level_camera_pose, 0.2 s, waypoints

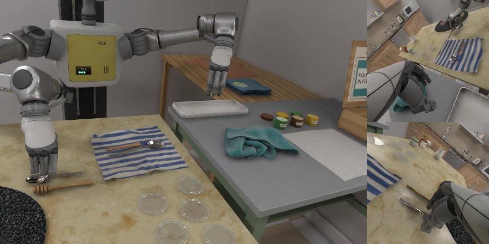R -285 464 573, 0 100 0, 47 0 -88, 5, tips 17 35 122, 18 66 124, 7 46 80, -11 43 71. L 140 305 931, 1 100 8, 11 -9 99, 48, tips 13 -19 134, 25 -82 135, 7 -83 135, -11 -83 132. Base. Camera 1245, 6 44 90, 99 -13 0
R429616393500600500547500412005t500500500i500500500m500500500r500500500 L535576483501600508511491599048t500500500i500500500m500500500r500500500 B500500500

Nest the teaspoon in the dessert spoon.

R429618393500600500547500412000t501505500i501494500r500500499 L535576483501600508511492599048
